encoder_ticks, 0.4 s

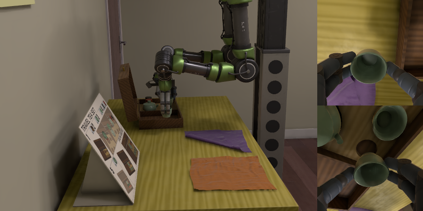R joints -9 -12 110 31 -77 150, 378 -93 87, -25 13 -96, -71 -70 9, 42, tips 0 -29 145, 12 29 146, -12 31 146. L joints 10 -14 118 41 -107 92, 366 203 119, 0 0 -100, 2 -100 0, 41, tips 0 29 145, 12 -29 147, -12 -30 146. Torso joints 727. Base. Camera 236 1889 619, 9 -96 -27, -100 -9 -3
1941,1915,3303,2396,1176,3753,42,0,-29,145,12,29,146,-12,31,146,2167,1891,3389,2520,832,3095,41,0,29,145,12,-29,147,-12,-30,146,727,0,0,2048

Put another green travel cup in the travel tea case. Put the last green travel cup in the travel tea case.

1941,1917,3243,2404,1226,3722,27,0,-17,142,12,19,144,-12,20,144,2167,1891,3389,2520,832,3095,26,0,18,142,12,-19,144,-12,-19,144,727,0,0,2048
